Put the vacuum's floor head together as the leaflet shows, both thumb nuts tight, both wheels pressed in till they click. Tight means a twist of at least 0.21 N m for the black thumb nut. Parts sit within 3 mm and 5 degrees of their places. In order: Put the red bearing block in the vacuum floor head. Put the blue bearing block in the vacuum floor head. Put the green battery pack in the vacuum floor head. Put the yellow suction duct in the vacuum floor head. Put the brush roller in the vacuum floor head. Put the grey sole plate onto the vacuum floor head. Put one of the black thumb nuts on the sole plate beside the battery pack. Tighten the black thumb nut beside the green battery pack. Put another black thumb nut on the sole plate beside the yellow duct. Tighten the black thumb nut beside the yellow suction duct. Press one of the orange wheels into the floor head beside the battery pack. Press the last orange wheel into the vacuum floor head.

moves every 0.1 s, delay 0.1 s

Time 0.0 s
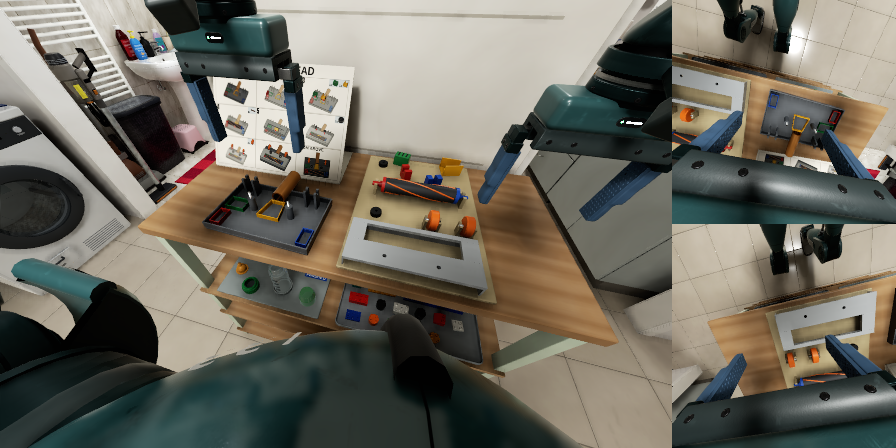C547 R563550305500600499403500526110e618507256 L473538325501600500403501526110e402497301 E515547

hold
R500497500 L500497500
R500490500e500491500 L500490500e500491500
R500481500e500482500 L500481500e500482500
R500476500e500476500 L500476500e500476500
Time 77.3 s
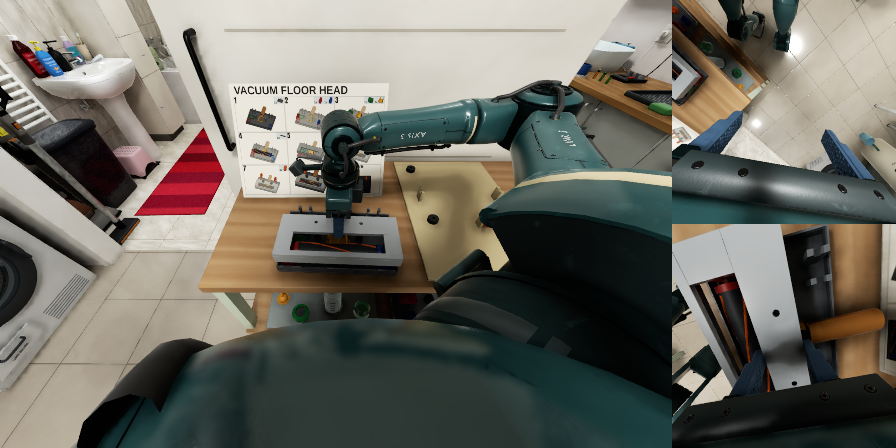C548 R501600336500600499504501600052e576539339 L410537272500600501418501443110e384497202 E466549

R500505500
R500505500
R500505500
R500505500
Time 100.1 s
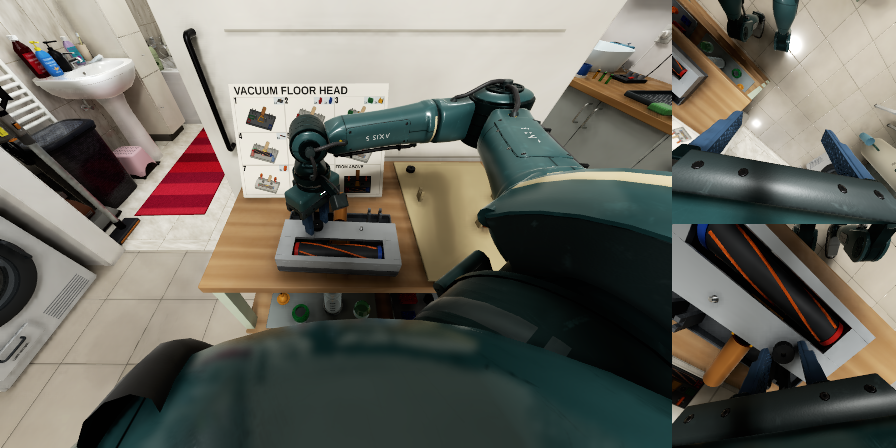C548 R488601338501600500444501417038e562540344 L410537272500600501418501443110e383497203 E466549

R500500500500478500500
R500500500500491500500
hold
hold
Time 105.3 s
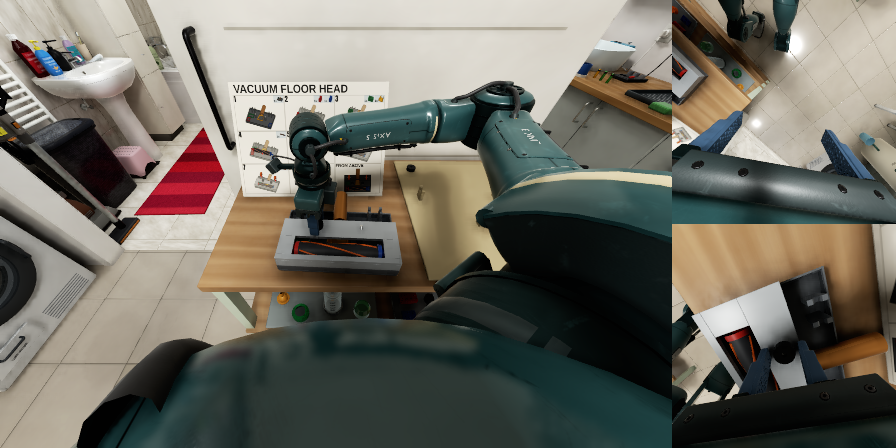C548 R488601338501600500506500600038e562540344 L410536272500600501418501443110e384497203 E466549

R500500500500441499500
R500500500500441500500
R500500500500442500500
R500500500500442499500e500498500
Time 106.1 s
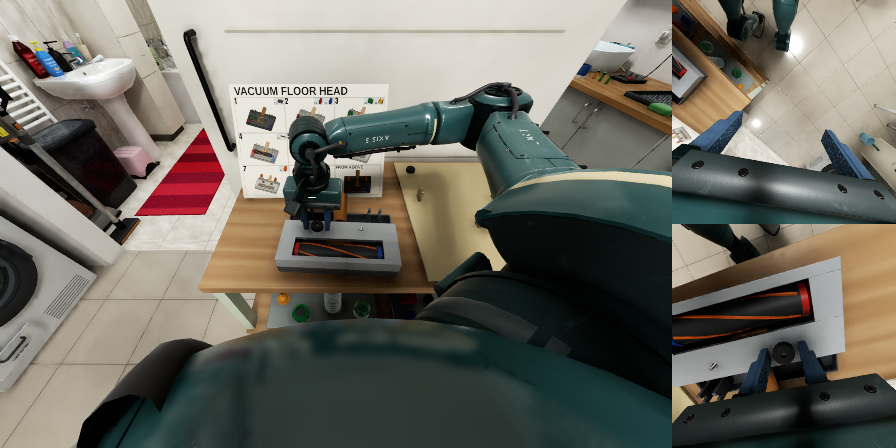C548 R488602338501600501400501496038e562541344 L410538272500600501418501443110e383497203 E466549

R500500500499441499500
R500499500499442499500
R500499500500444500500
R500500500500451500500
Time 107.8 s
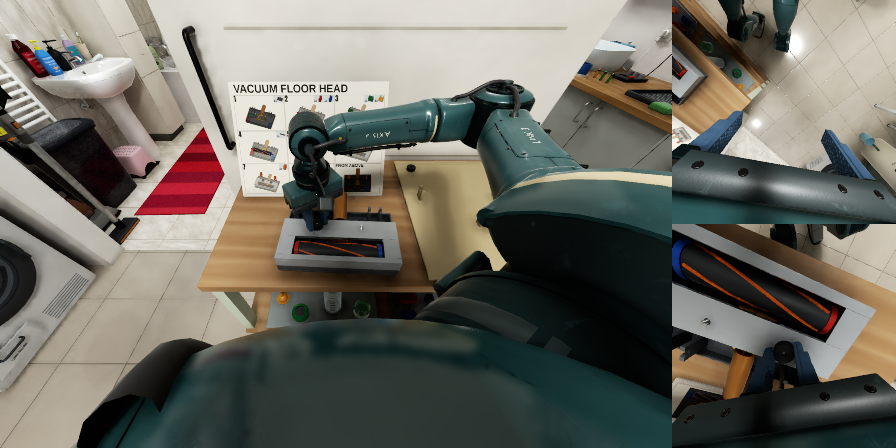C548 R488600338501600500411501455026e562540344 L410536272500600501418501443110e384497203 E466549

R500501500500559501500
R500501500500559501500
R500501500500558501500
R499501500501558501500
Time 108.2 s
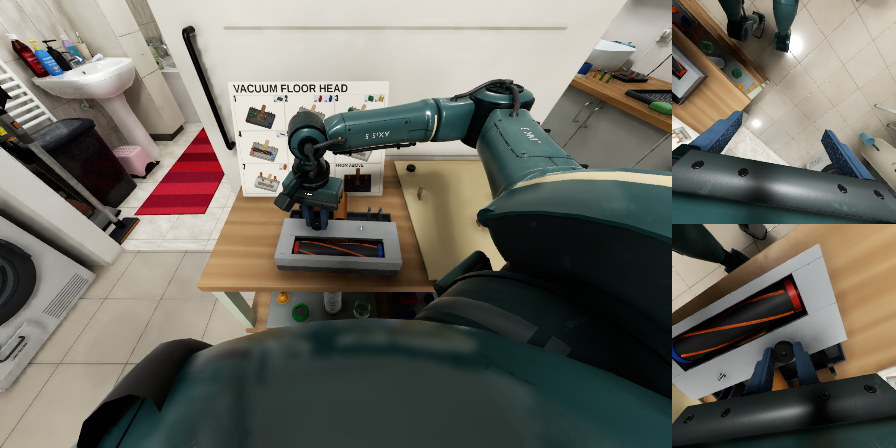C548 R488600338502600500407501536026e562540344 L410536272500600501418501443110e384497203 E466549

R499501500501559501500e501500500
R499501500501559502500
R499501500501558502500
R499501500501558501500
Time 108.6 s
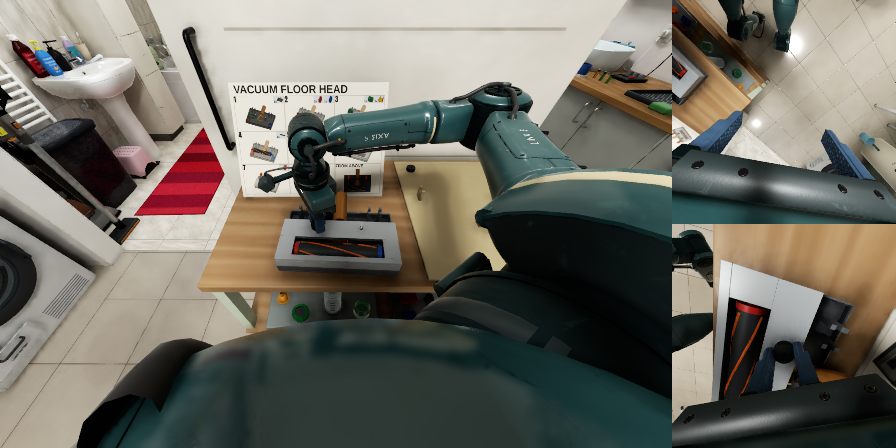C548 R488601338501600500464501593026e562541344 L410537272500600501418501443110e384497203 E466549

R500501500501559501500e501498500
R500501500501559501500
R500501500501558501500
R499501500501558501500
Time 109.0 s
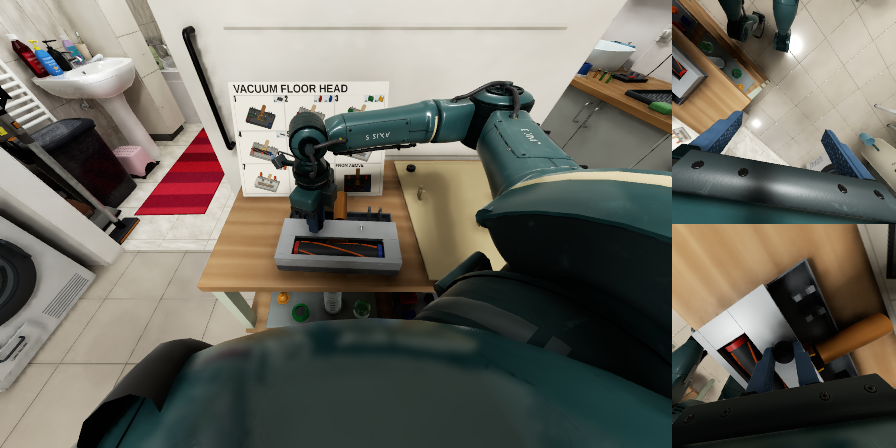C548 R488601338501600500545500589026e562540344 L410536272500600501418501443110e384497203 E466549

R499501500501559501500
R500501500501559501500
R500501500500558501500e500499500
R500501500500558501500
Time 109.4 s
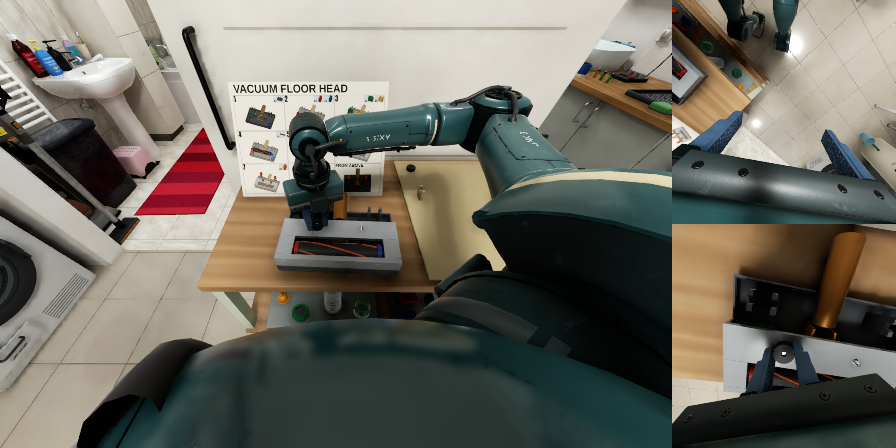C548 R488601338501600501596499526026e563542344 L410536272500600501418501443110e384497203 E466549

R500501500500559501500
R500501500500559501490
R500501500500557501500
R500501500500549501500
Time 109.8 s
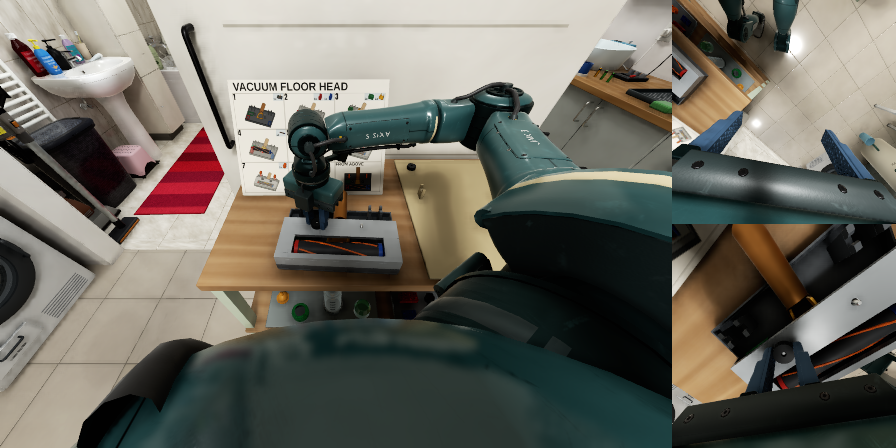C548 R488600338501600500584499446026e562541344 L410535272500600501418501443110e384496203 E466549

R500501500500538501512
R500500500500522501500
R499500500500509501500
hold
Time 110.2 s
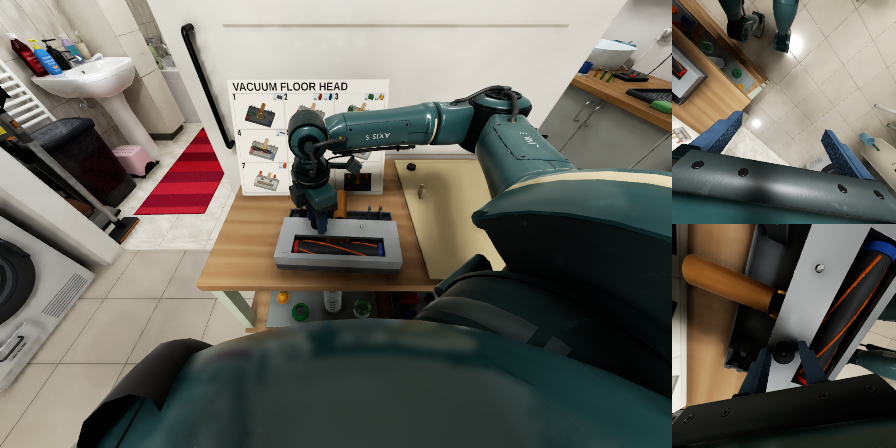C548 R488600338501600500551499414038e562542344 L410535272500600501418501443110e384496203 E466549

R500500500500498500500
R500499501501486500500e499495500
R500499501500471500500
R500500500500457500500
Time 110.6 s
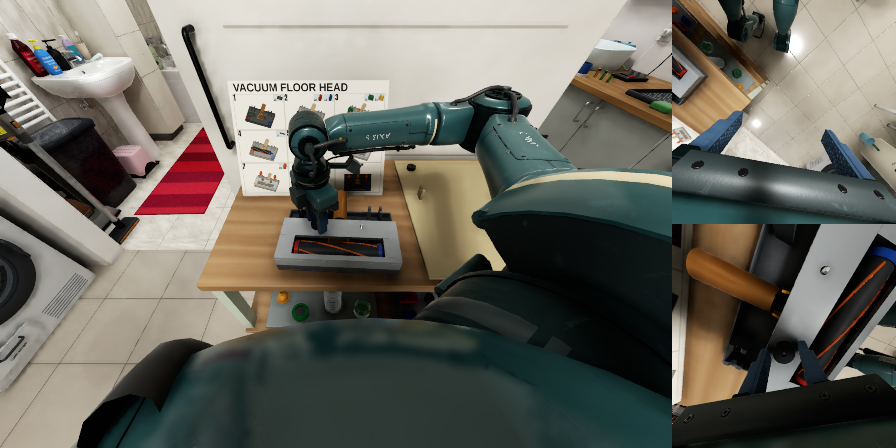C548 R488600338501600501562500421038e562543344 L411536272500600501418501443110e384497203 E466549

R501501499500447499500
R500500500500443499500
R500500500500442499500
R500500500500442500500e500496500
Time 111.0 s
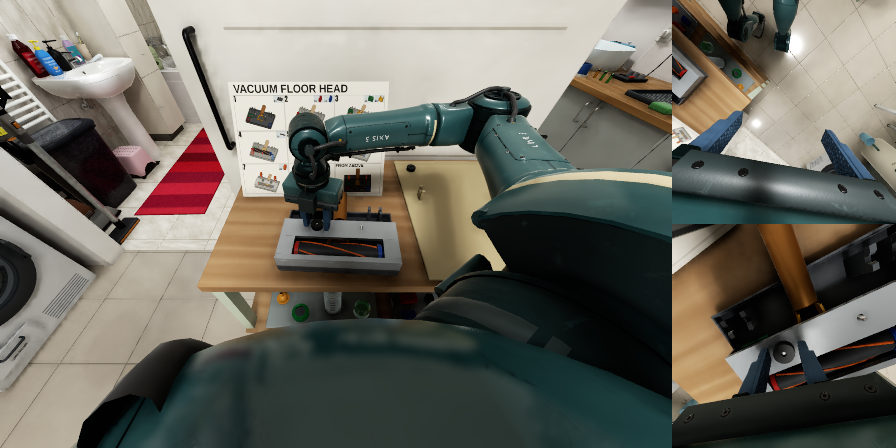C548 R488601338501600500599499484038e562542344 L410536272500600501418501443110e384497203 E466549

R500500500500441500500
R500499500500441500500
R500500500500442499500
R500500500500442499500
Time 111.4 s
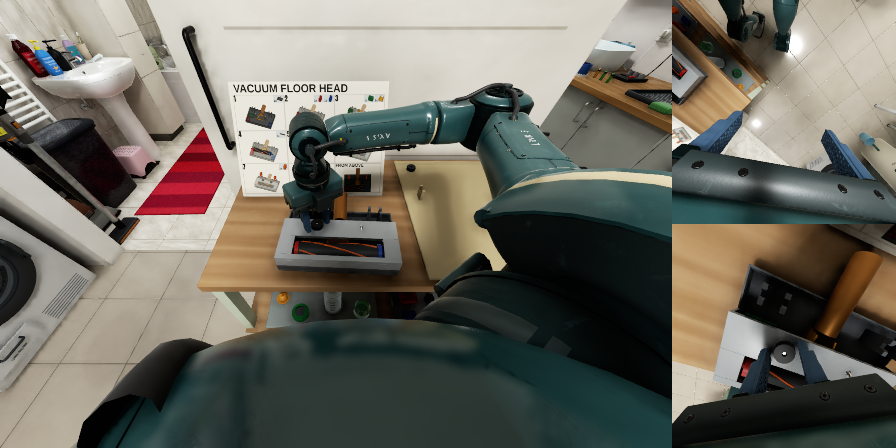C548 R488600338500600500578499563038e563541344 L410536272500600501418501443110e384497203 E466549

R500500500500442499500
R500500500500441500500e500495500
R500500500500441500500
R500500500500441499500
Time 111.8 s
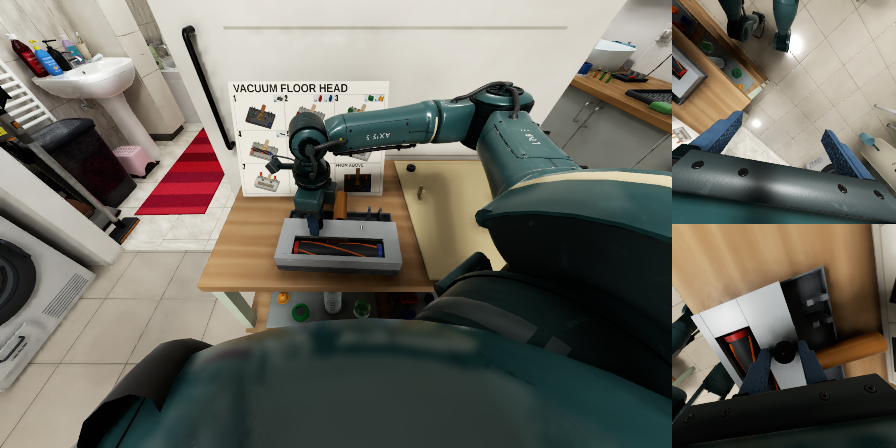C548 R488600338500600501505499600038e562541344 L410536272500600501418501443110e384497203 E466549

R500500500500442499500
R500500500499442499500
R500500500499441499500
R500500500500441499500
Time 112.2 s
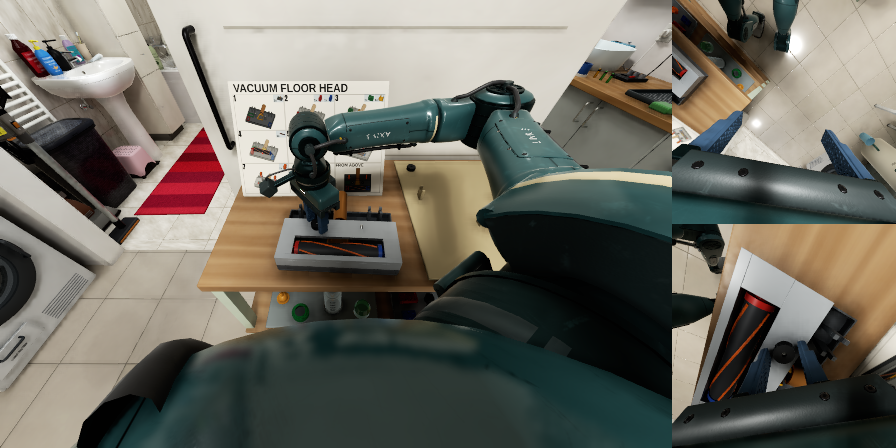C548 R488600338501600500430501571038e562540344 L410536272500600501418501443110e384497203 E466549

R500500500500442500500e500496500
R500500500500442500500
R500500500500442500500
R500500500500441499500
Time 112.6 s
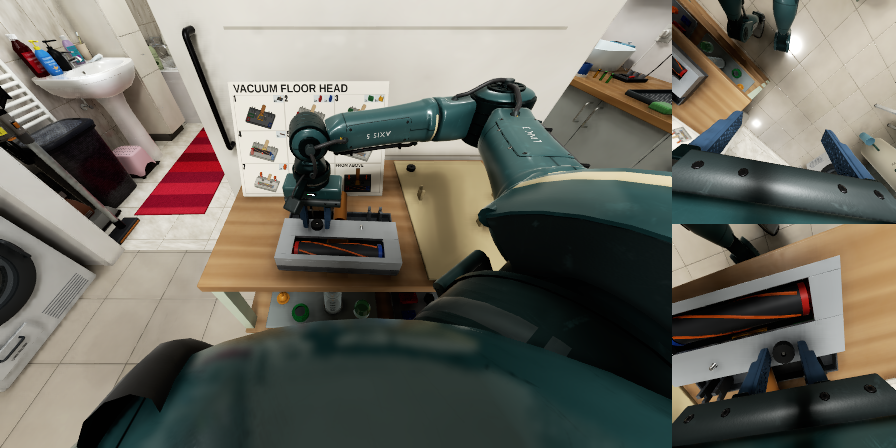C548 R488601338500600501400500496038e562539344 L411536272500600501418501443110e384497203 E466549

R500500500500441499500
R500500500500442499500
R500500500500443499500e499495501
R500500500500451499500
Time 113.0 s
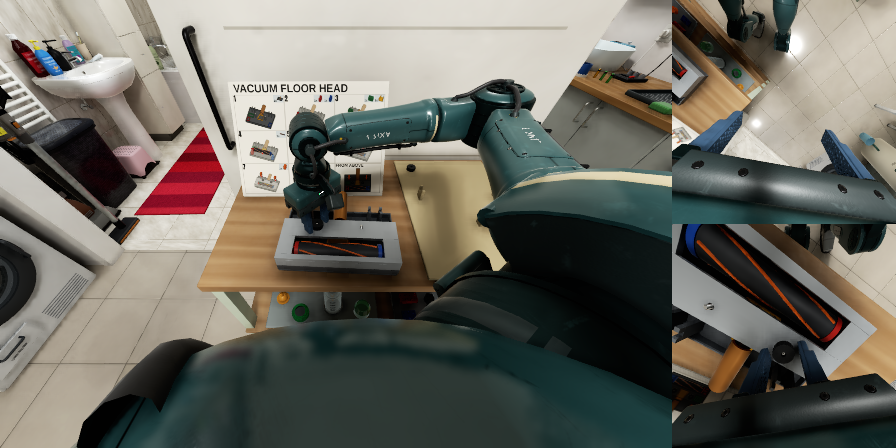C548 R488600338501600500436501423038e562540344 L410536272500600501418501443110e384497203 E466549

R500500500500462500480
R500500500500478500500
hold
hold
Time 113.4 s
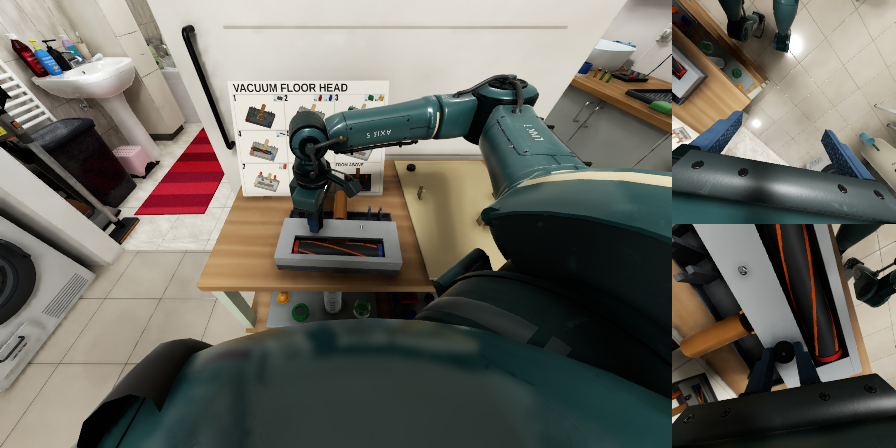C548 R488600338501600501477501403028e562538344 L410536272500600501418501443110e384497203 E466549

R500500500500500500500
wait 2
R500500500500513500500
R500500500500528500500
R500500500500544500500
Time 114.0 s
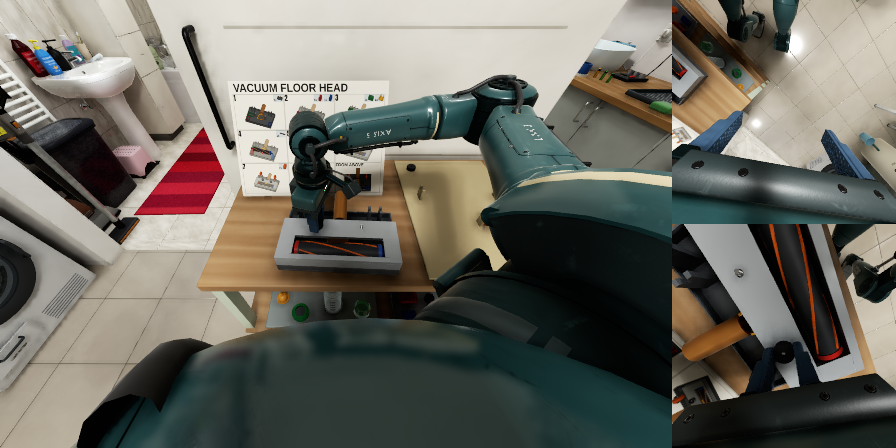C548 R488600338501600501460501408027e562539344 L410536272500600501418501443110e384497203 E466549

R500500500500555501500
R500500500500560501500
R500500500500561501500e500498500
R500500500500561501500
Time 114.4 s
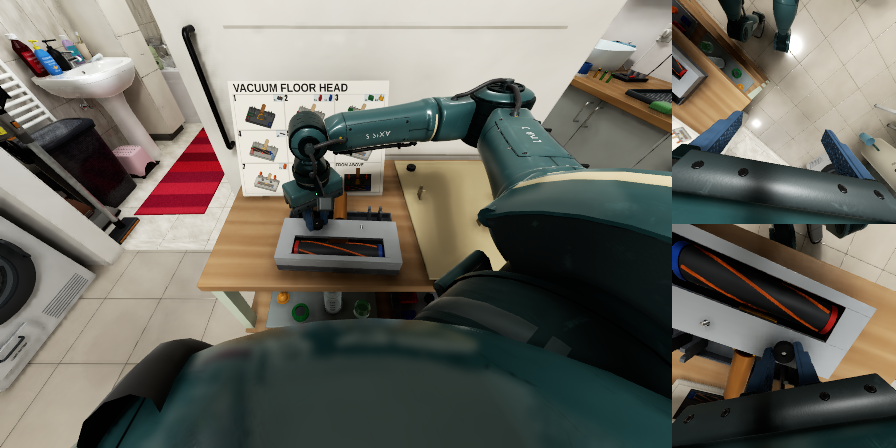C548 R488600338501600500410501456027e562540344 L410536272500600501418501443110e384497203 E466549

R500500500500561501500
R500500500500561501500
R500500500501562501500
R500500500501561502500
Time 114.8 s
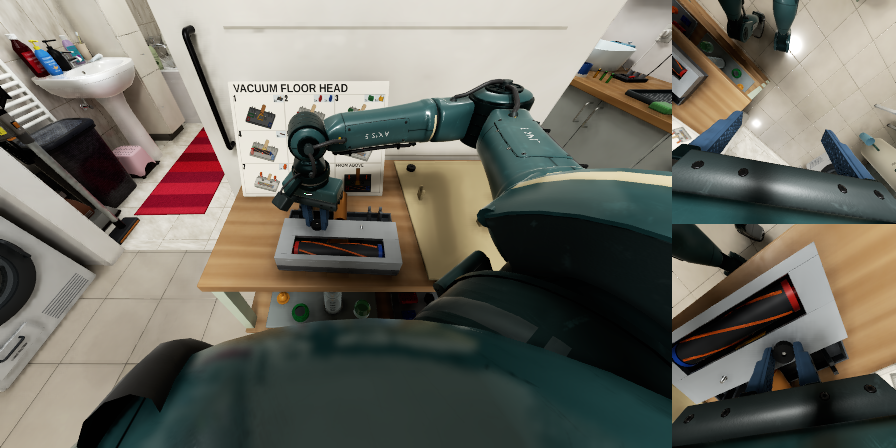C548 R488600338502600500409502541027e562540344 L411536272500600501418501443110e384497203 E466549

R500500500501561502500e502500499
R500500500501561501500
R500500500501559501500
R500500500501549501500
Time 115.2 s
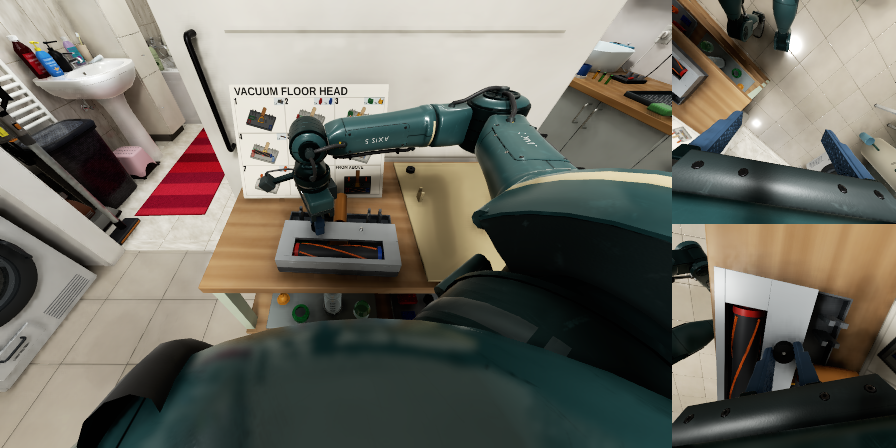C548 R488602338501600500472501596027e562542344 L410538272500600501418501443110e383497203 E466549

R500500500501537501500e500500500
R500500500501531501500
R500500500501529500500
R500500500501529500500
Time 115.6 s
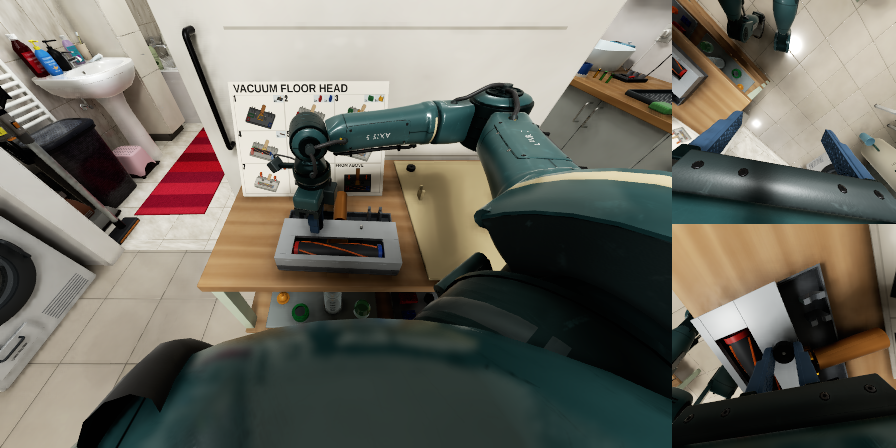C548 R488601338501600500526500597027e563541344 L411536272500600501418501443110e384497203 E466549

R500500500501529500500
R500500500501529500500
R500500500501529500500e499498500
R500500500501529500500
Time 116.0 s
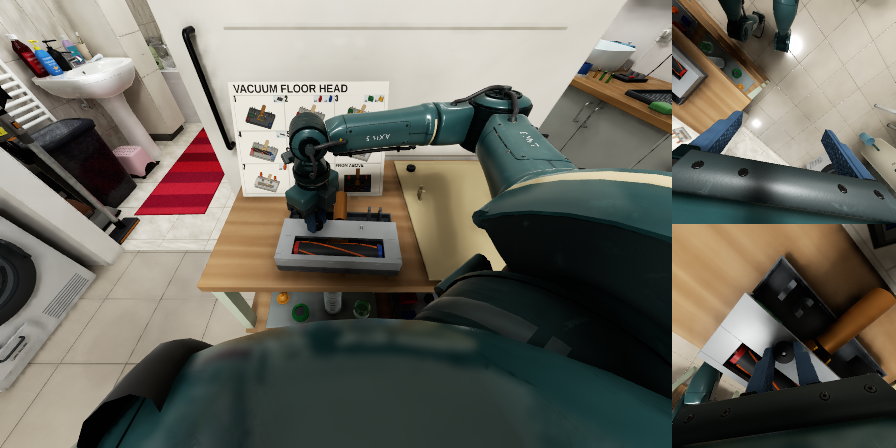C548 R488601338501600500563500578027e563542344 L411536272500600501418501443110e384497203 E466549

R500500500501529500500
R500500500501529500500
R500500500500528500500
R500500500500522500500
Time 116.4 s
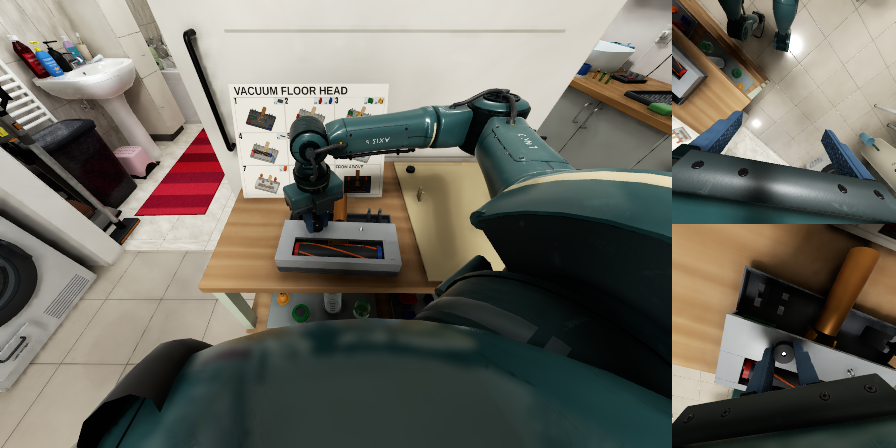C548 R488602338501600500590499543027e563543344 L410538272500600501418501443110e383497203 E466549

R500500500500499500500
hold
hold
hold
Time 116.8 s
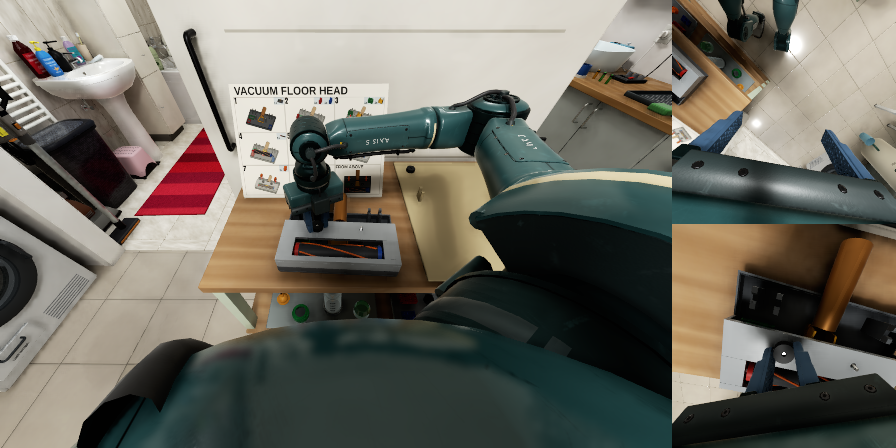C548 R488602338501600500590499543027e563543344 L410538272500600501418501443110e383497203 E466549

hold
R500500500500505500500
R500500500500511501500
R500500500500514501500
R500500500500512500500
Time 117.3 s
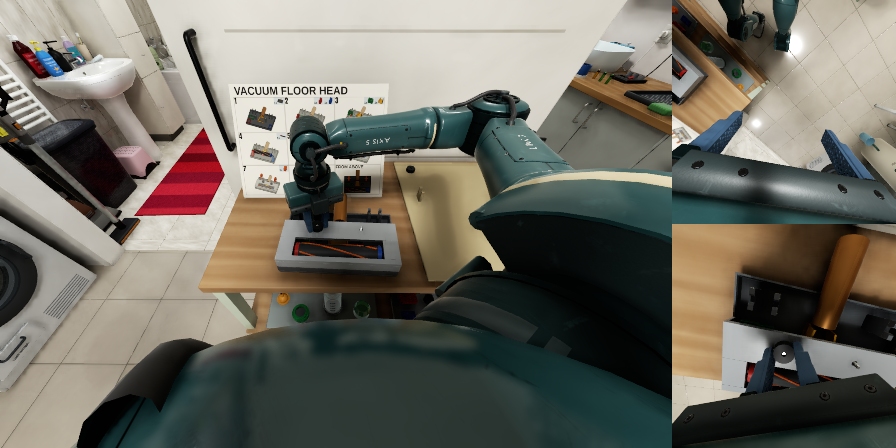C548 R488602338500600500593500537026e563544344 L410538272500600501418501443110e383497203 E466549

R500500500499508500500
hold
R500500500500502500500
hold
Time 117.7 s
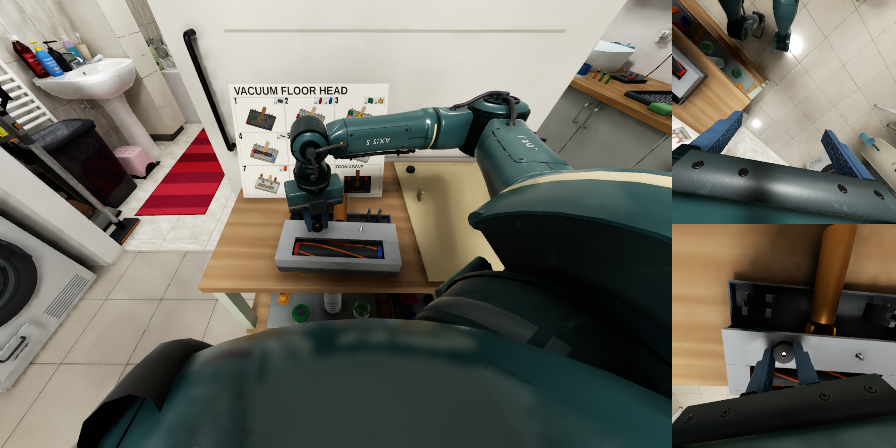C548 R488602338500600500596500526026e563544344 L410538272500600501418501443110e383497203 E466549

R500500500500501500490
hold
R500500500500503500500
R500500500500506500500
R500501500500507500500
R500501500500506500500
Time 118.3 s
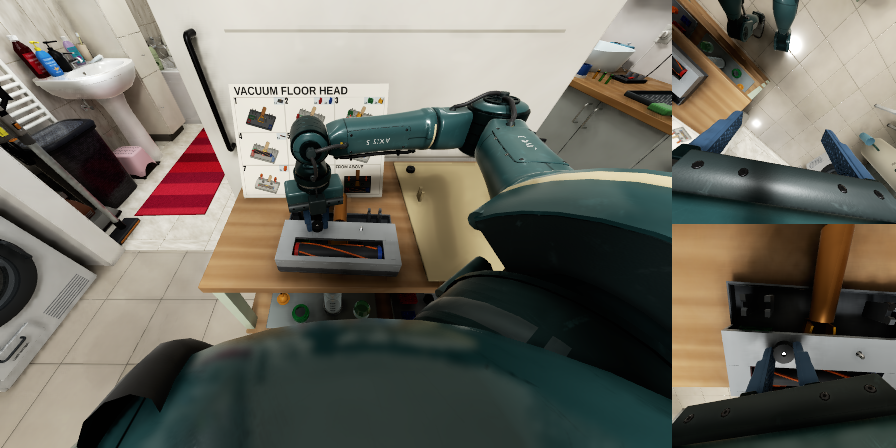C548 R488602338500600500597500523026e563544344 L410538272500600501418501443110e383497203 E466549

R500501500500504500500
hold
hold
R500501500500502500510
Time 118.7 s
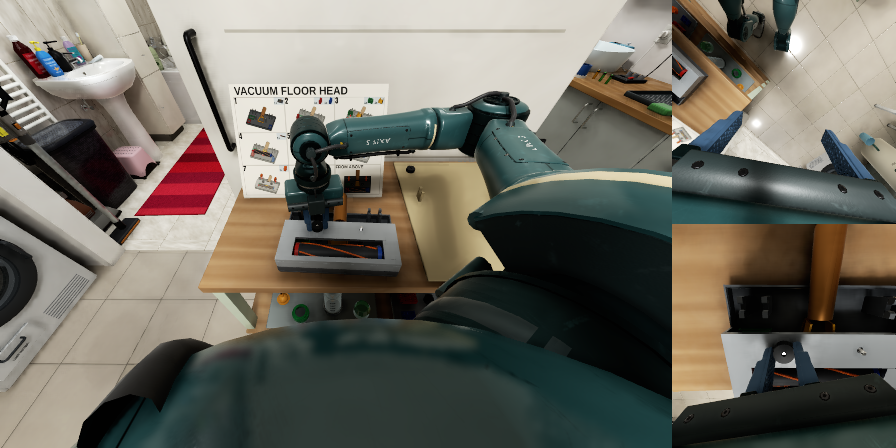C548 R488602338500600500598500519026e563544344 L410538272500600501418501443110e383497203 E466549

R500501500500502500509
hold
hold
hold
hold
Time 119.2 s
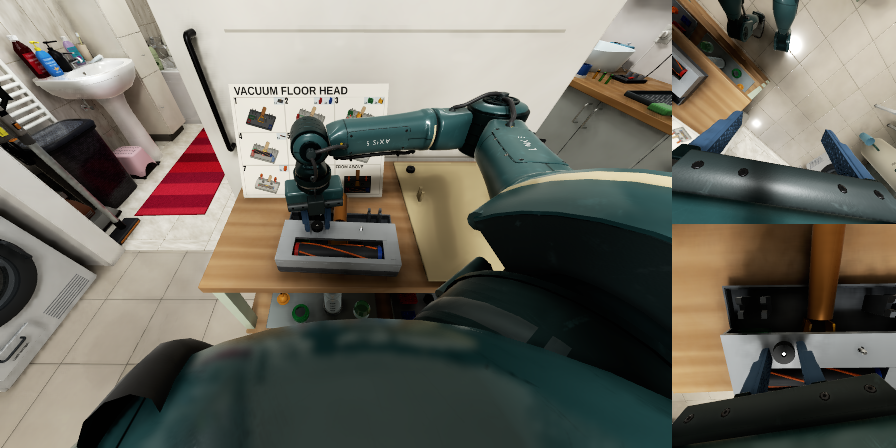C548 R488602338500600500599500517035e563544344 L410538272500600501418501443110e383497203 E466549

R500493500
R501486501500499500500
R508477505500493500500
R517473512500485500503
R532480523500473500500
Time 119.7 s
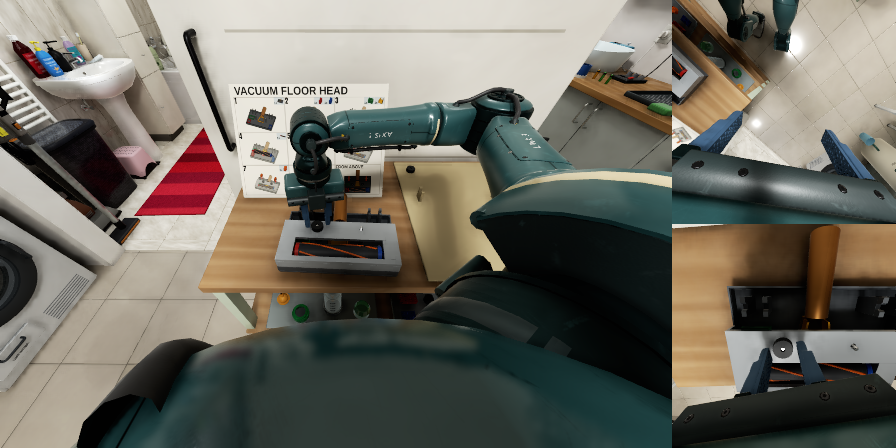C548 R489597339500600500598500521035e564542344 L410538272500600501418501443110e384497203 E466549

R545492532500462500500
R552499536500457499500
R553500537500455499500
R553500537500454499500
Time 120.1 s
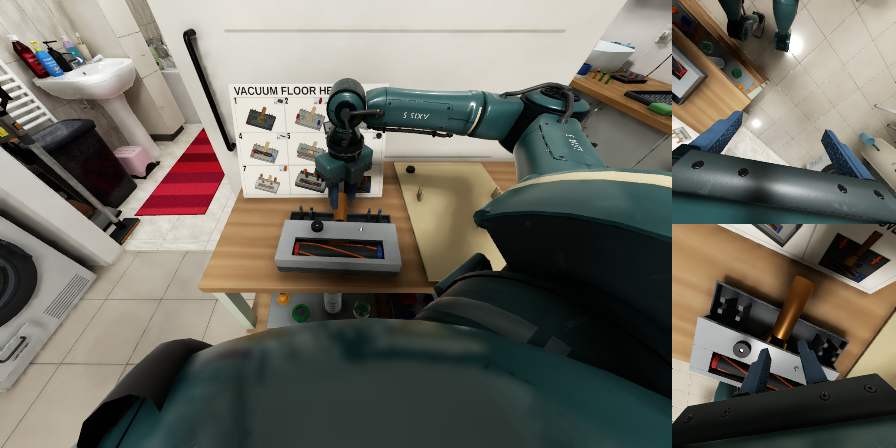C548 R506592350500600500577500564038e580540337 L410538272500600501418501443110e383497203 E466549

R553500537501454500503
R553500537501455500500
R553500537500454499500
R551501538500454499500
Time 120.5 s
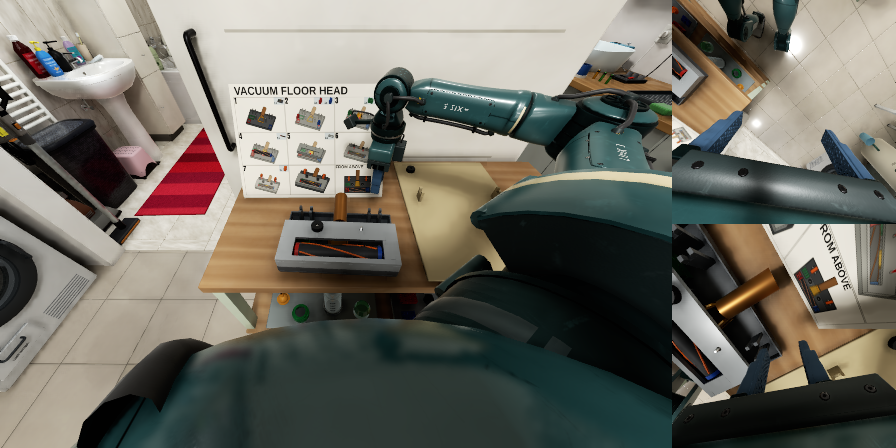C548 R528592366499600500524500597041e593539329 L410538272500600501418501443110e383497203 E466549

R548502539500454499500
R543503541501455499500
R537504544501455499503e494498507
R531506547500454500500e485499514
